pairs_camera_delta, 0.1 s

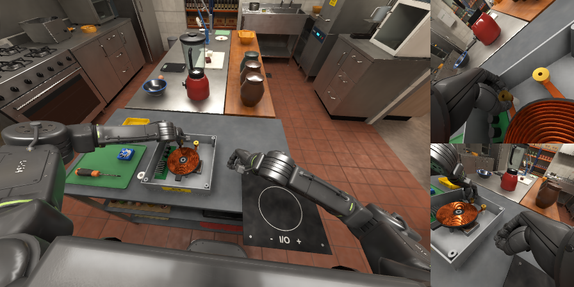R 58 83 534, -44 57 69, -6 -79 61, 0, tips 13 35 102, 20 41 105, 5 40 105, -8 35 51, -18 34 46. L -176 -9 726, 0 62 79, 4 79 -62, 17, tips 13 -25 104, 21 -54 106, 6 -54 105, -8 -35 47, -19 -36 42. Base. Head 6 52. Camera 622, 0 -62 -78

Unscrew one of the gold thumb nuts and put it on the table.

R: position x=+0 y=+0 z=+0 thumb thumb_x=+0 thumb_y=+2 thumb_z=+0 index index_x=+0 index_y=-2 index_z=-1 middle middle_x=+0 middle_y=-1 middle_z=-1 ring ring_x=+0 ring_y=+0 ring_z=+0 little little_x=+0 little_y=+0 little_z=+0 | L: position x=+0 y=+0 z=+1 rotation rx=-0.6 ry=-17.4 rz=-21.9 grip=-15 thumb thumb_x=+3 thumb_y=-15 thumb_z=-5 index index_x=-3 index_y=+12 index_z=-4 middle middle_x=+0 middle_y=+8 middle_z=-3 ring ring_x=+0 ring_y=+0 ring_z=+0 little little_x=+0 little_y=+0 little_z=+0 | base forward=+0 left=+0 turn_left=+0.0
